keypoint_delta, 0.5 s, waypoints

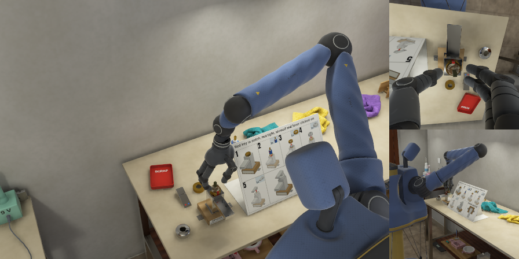R 57 1138 1054, -9 99 -5, -89 -11 -44, 49, tips 0 -37 177, 15 36 178, -15 35 178. Camera 1316, -1 64 77, 100 2 0

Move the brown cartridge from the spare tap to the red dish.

R502516500495501497503501501t500502500i500498500m500498500
